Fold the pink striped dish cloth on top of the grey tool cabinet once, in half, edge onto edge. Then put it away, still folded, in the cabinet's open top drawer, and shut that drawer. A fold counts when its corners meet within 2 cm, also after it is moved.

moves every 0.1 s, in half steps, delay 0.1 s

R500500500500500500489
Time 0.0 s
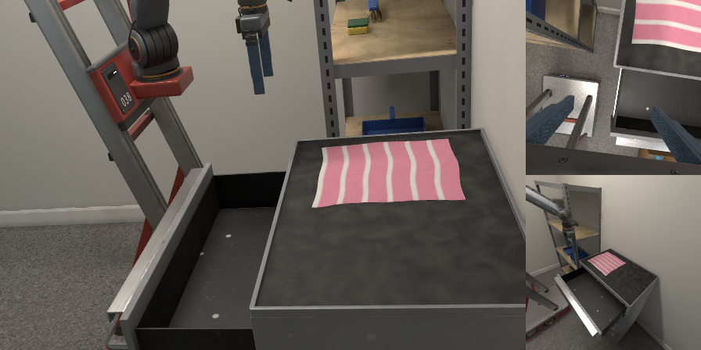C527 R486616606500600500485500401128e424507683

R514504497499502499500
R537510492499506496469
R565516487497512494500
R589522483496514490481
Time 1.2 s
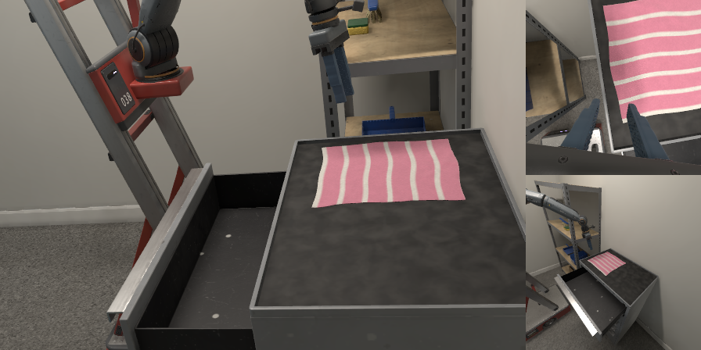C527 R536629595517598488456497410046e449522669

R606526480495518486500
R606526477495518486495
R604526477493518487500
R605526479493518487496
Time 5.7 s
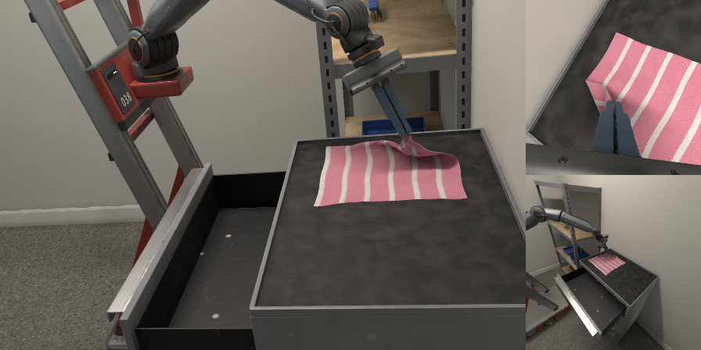C527 R559638555536587466407531482002e462547651

R436468529509534486500
R430482523510534487500
R423496519510534487500
R423510516509532486500
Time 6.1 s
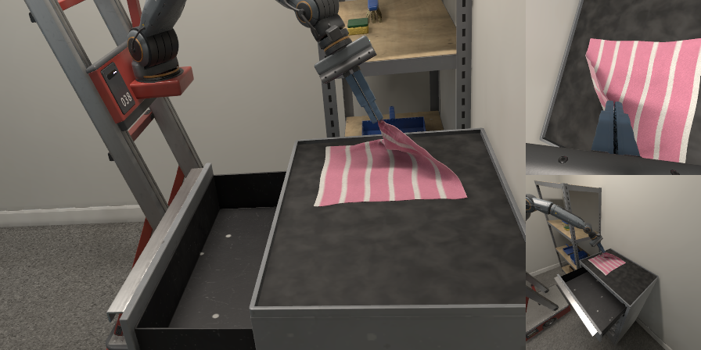C527 R545631560536585462410542508002e452531659

R428520517509532486500
R436526526510532487500
R446526542509534486500
R462524559509534486500
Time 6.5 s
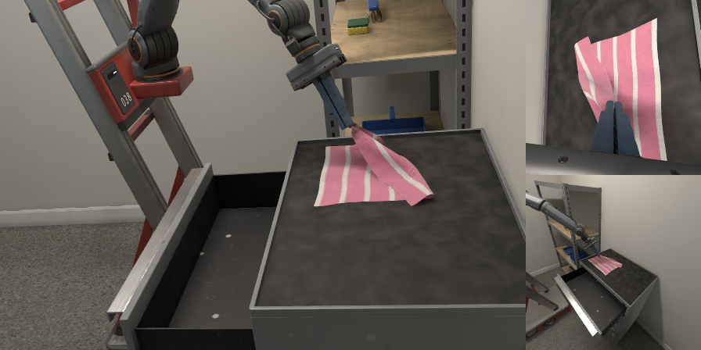C527 R529635565536584459420550532002e443523663

R475524572509532486500
R486524572510530487500
R491528565510530487500
R494528551509526489500
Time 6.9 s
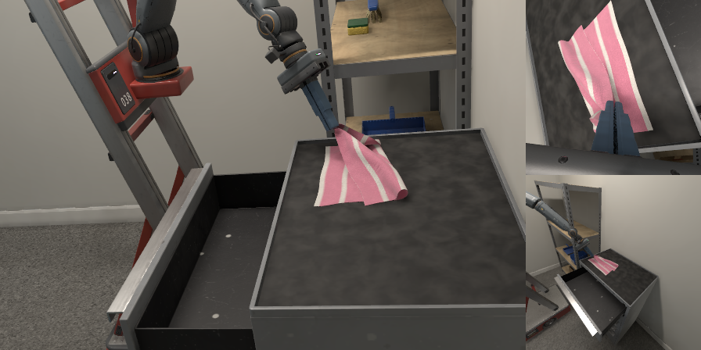C527 R523640579535582455436556553002e440517671

R497524534506520492500
R497516517504512496500
R500506506501504499500
hold
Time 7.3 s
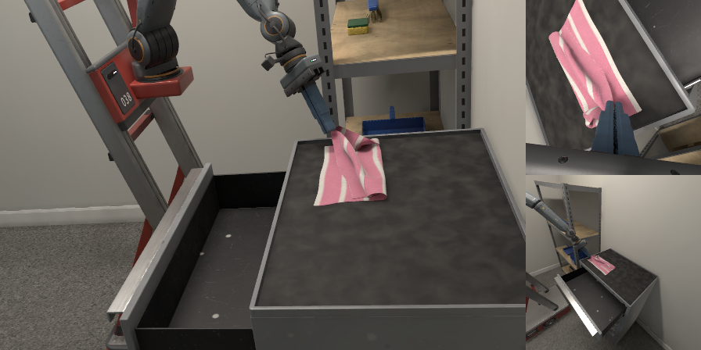C527 R522646587533582454449557564002e441516674

R500500500
hold
hold
R509480497
R520458497
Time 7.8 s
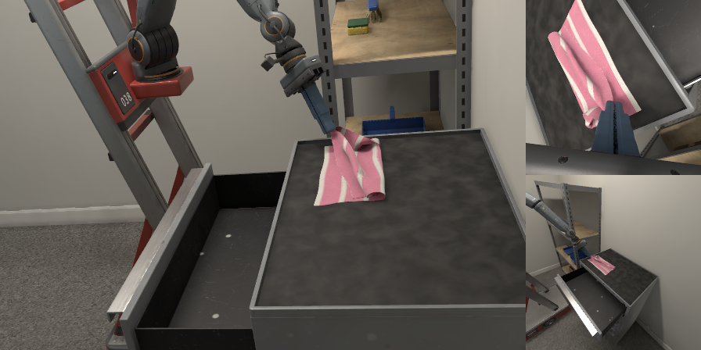C527 R522645587533582454449557564002e441516674

R531442495
R543438489
R555442485
R564454483
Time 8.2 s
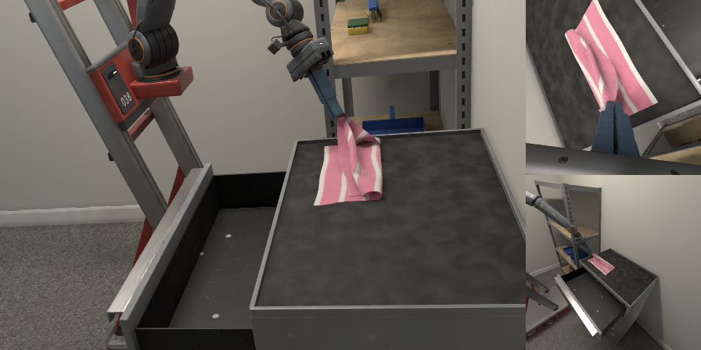C527 R529634586533582454449557564002e441515677

R565466481
R561478482
R554488484
R544494488
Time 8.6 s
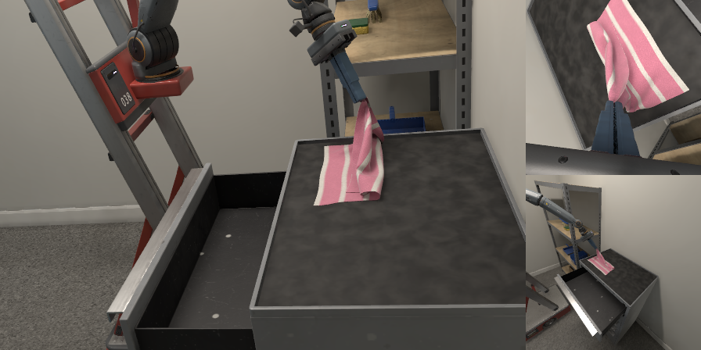C527 R542626582533582454449557565002e447519675

R524496493
hold
hold
hold
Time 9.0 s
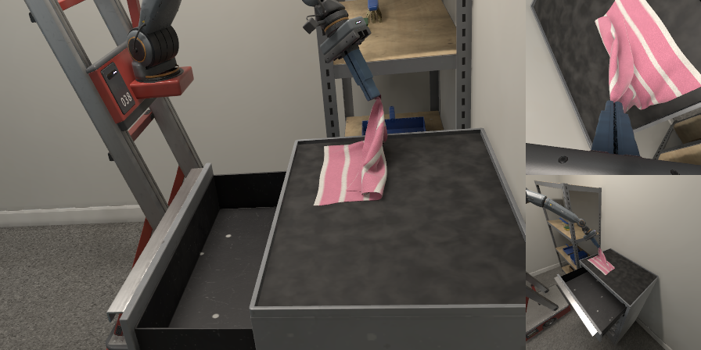C527 R548625580533582454449557564002e450522673

hold
R500500500
R489504505
R469510514
R450518521
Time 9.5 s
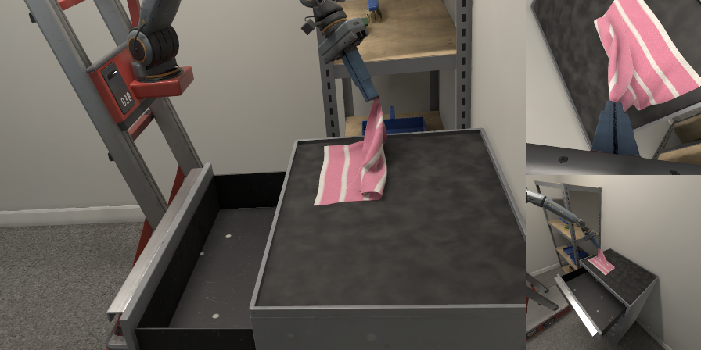C527 R546626581533582454449557564002e450521673

R437526525
R430538526
R432548522
R440556513
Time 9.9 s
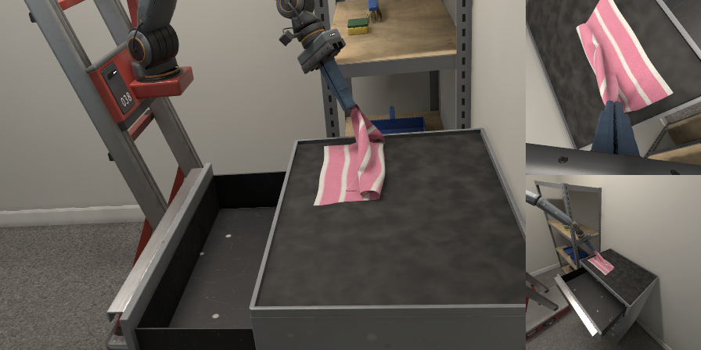C527 R533633586534582453449557564002e443516676

R452556508
R463552508
R470544507
R482532504
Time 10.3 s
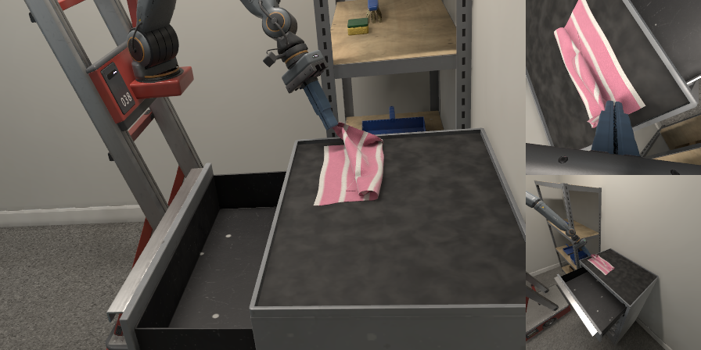C527 R523645588534582454449557564002e441516675

R493514501
hold
hold
hold
hold
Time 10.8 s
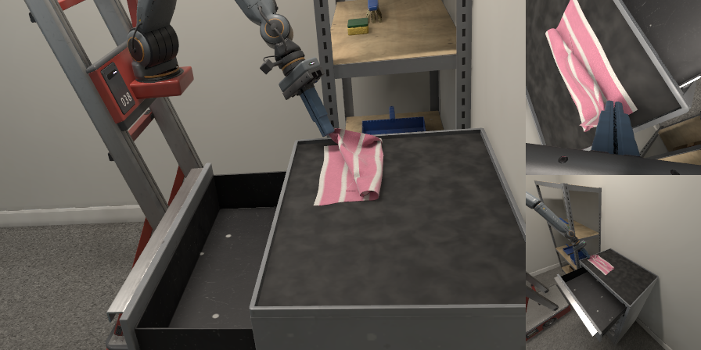C527 R521647588533582454449557564002e442516674

R494512503501506499500
R489526505503510497500
R490530504503506497500
R494526503500502497507
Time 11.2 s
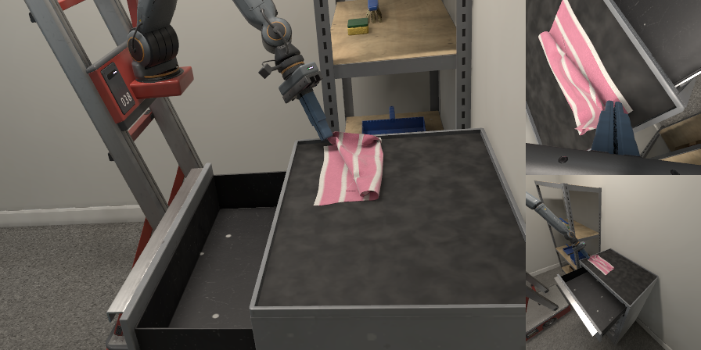C527 R520651589532582453452557567002e442517674

R497516503
R497502506500502500511
R494494506
R496492507500500500504
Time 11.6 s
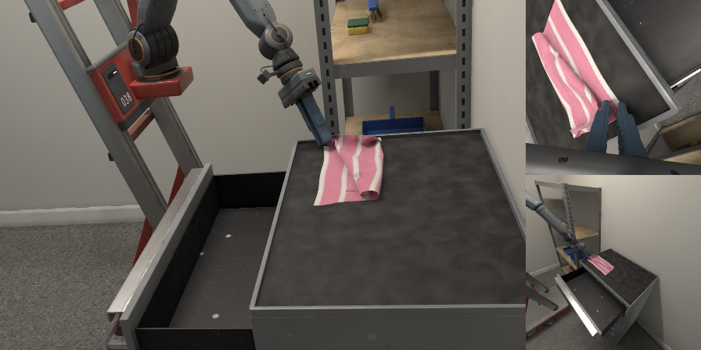C527 R519653590533582453454557567013e443518673

R493486510500496500500
R491478511500494503508
R494472503498488507500
R502474493497484508500
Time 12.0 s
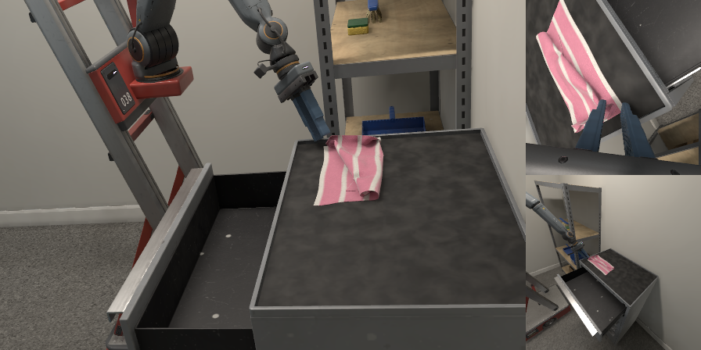C527 R517649592533582454450557566025e441516675

R502474487497482508500
R502472487498482507500
R503472486498482507500
R506476480497478511500
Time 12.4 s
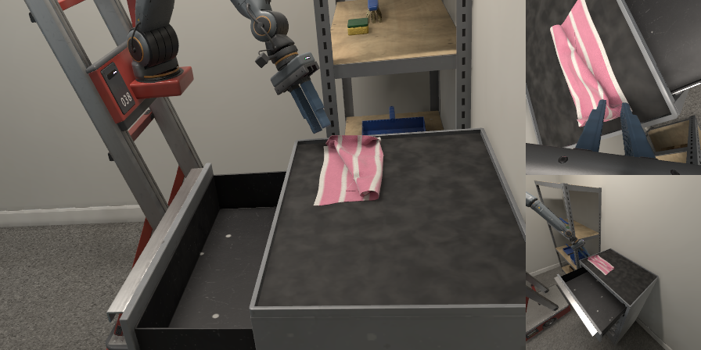C527 R518643589534583457439555557025e438514676

R508484465497470514500
R509492449496462515500
R511496437495458518500
R514494425494450523500
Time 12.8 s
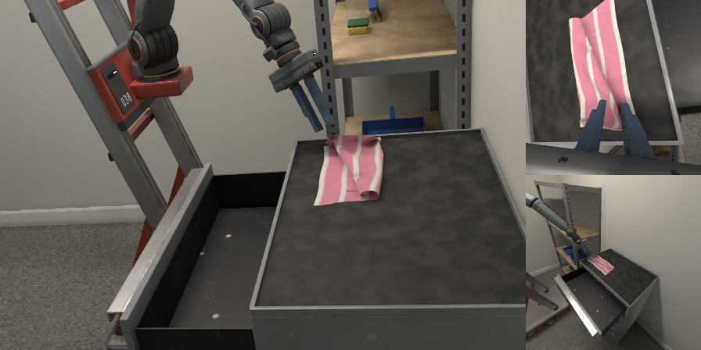C527 R519640580535586463421548539025e438516672

R515496413491442525500
R514500408491438528500
R514506408491438528500
R514514411493438527500
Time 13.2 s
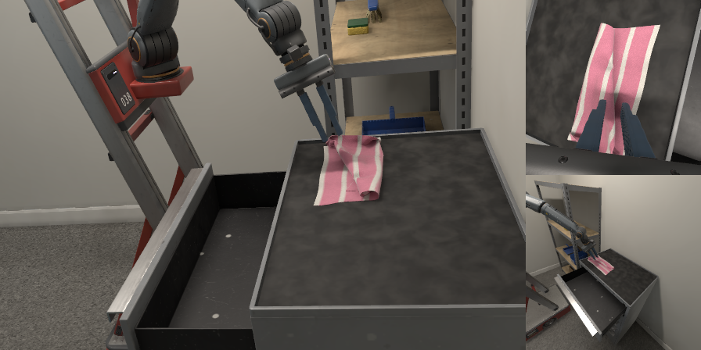C527 R522640561531591473405531498025e443526658

R513518412491438525500
R514522411490440527500
R514522414491442525500
R511522425493448521500
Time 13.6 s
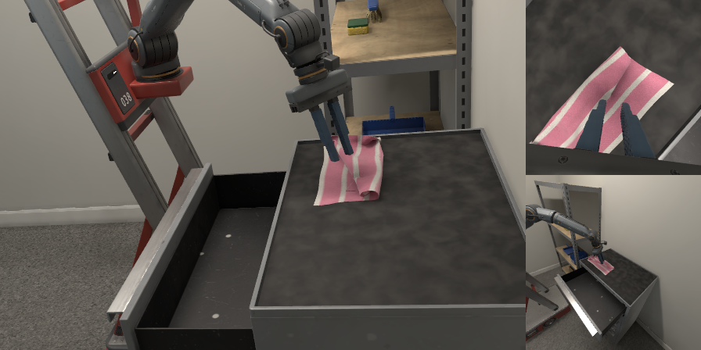C527 R525644542522596481412511453025e450546642

R506514444493460515500
R506506469494480508500
R503500489497494503500
hold
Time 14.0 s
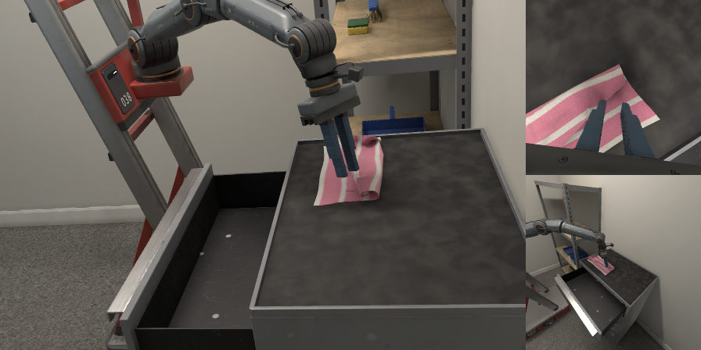C527 R526648532516597483426501433025e455567632

hold
hold
hold
hold
R501498501
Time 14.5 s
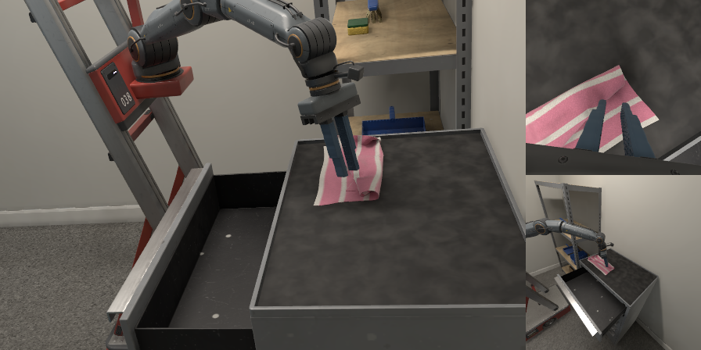C527 R526647532516597482426500433025e456567632

hold
hold
R500500500500502500500
R499502499499510499500
R497506497497520500500
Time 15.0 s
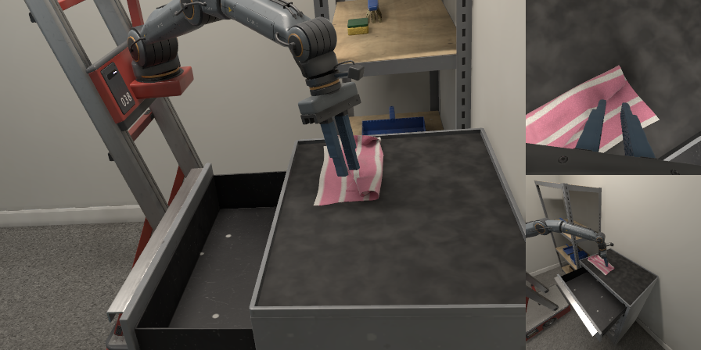C527 R526647532516597482425500434025e456566632

R496508496496532499500
R494512494494540497500
R492510494494544497500
R493510493496542499500
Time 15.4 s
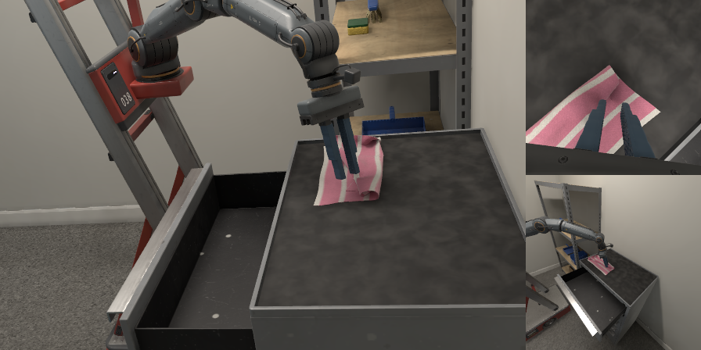C527 R525649531513596476412500452025e456564634

R494510494496538499500
R496514496496530499500
R499518499497518500500
R500524500
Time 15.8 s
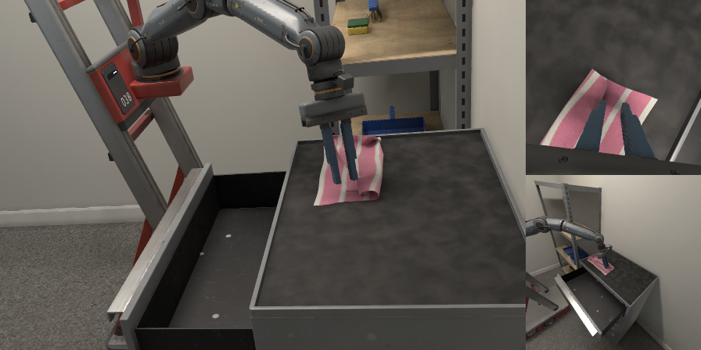C527 R524651530507595470402500479025e458564635

R507518502
R511508503
R514504503
R510502502
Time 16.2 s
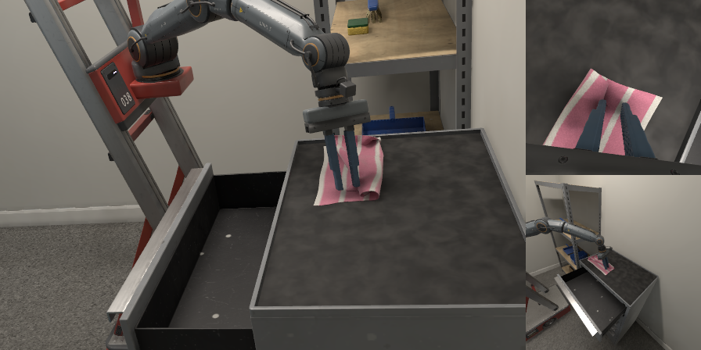C527 R525655530505595470402500482025e459566635

R504506501
R501510501
hold
hold
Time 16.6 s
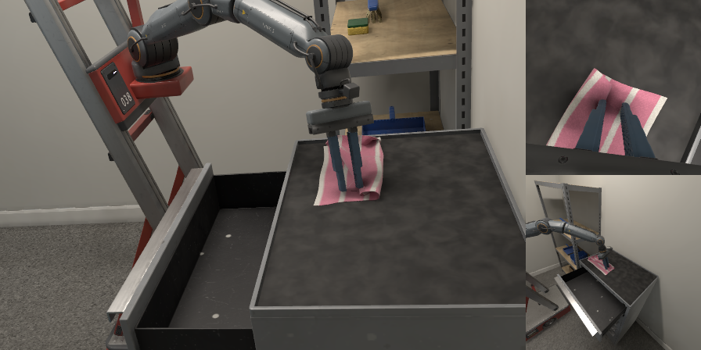C527 R526656530505595470402500482025e460568635

R503502500500500500493
R504500501500500500487
R507500502
R507500502500500500483
R507502502
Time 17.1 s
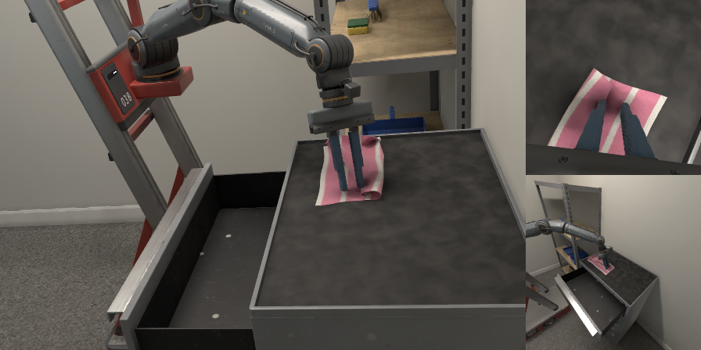C527 R527656531506595470402500482025e460568635

R507500502500500500475
R507500502
R507500502
hold
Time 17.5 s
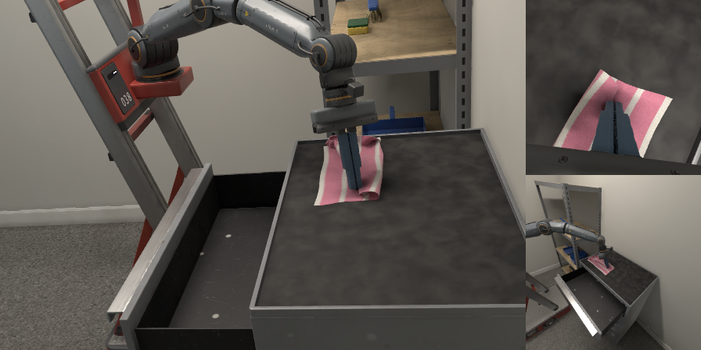C527 R529656531506595470402500482002e461569635

hold
hold
hold
R503482497499496499500
R509460494499490499500
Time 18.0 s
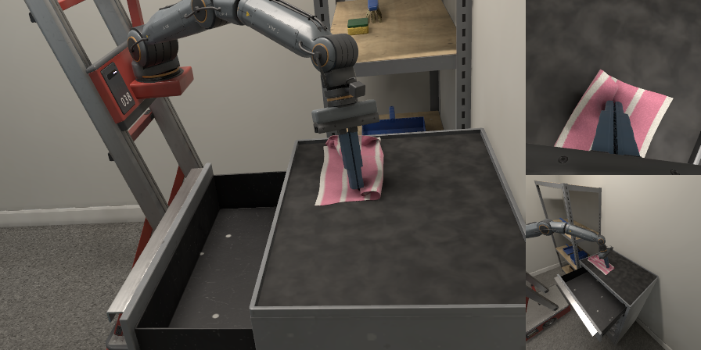C527 R529656531506595470402500482002e462570635

R507440493499484499500
R506434492499482499500
R499426496500480497500
R493430498500480497500
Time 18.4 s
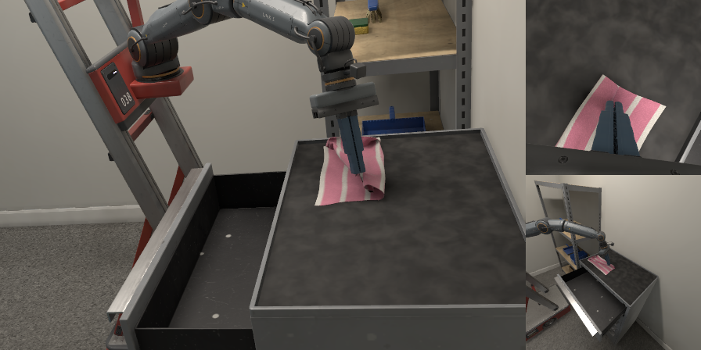C527 R531645530510595469404501472002e460567635

R489442500500484500500
R490454501501488501500
R493476501
R497492500500498500500
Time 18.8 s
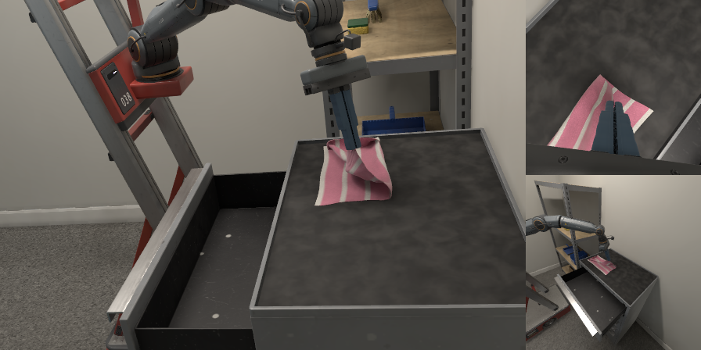C527 R529632530514595471408501460002e457561636

hold
hold
hold
R490504493
R478510483
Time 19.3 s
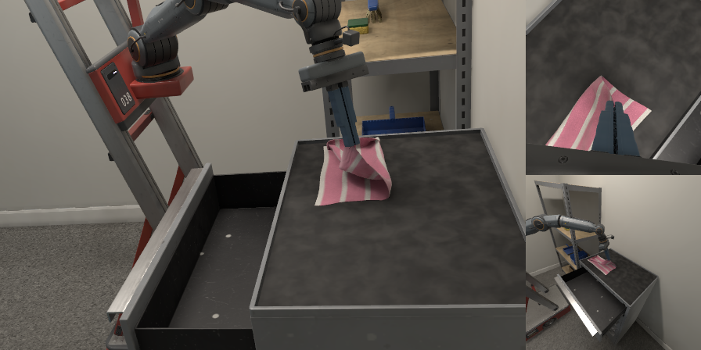C527 R529631529514595471409501459002e457561636

R468514475501500501500
R468516473
R472516474
R478514480497500500500
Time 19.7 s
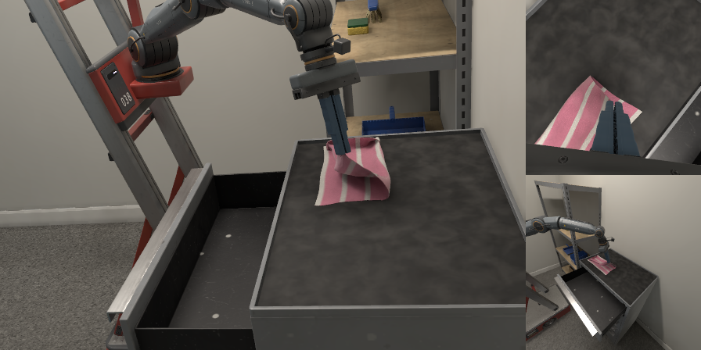C527 R523633525514595472409501459002e454563633

R487508490
hold
R500500500
hold
